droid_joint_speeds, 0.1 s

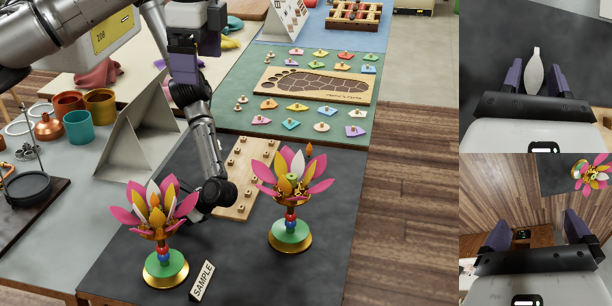R joints 111 64 -86 101 104 -110 40, 469 -389 650, 0 0 -100, 0 100 0, 94. L joints 26 -8 -71 44 67 -94 49, 231 -77 23, -78 -1 -62, -2 100 0, 47. Torso joints 554. Base. Camera 761 -1086 975, -28 78 -55, 95 31 -5

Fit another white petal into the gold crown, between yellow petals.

[0.00, 0.00, 0.00, 0.00, 0.00, 0.00, 0.00, 0.00, 0.00, 0.00, 0.00, 0.00, 0.00, 0.00, 0.00, 0.68, 0.000, 0.000, 0.000, 0.00]
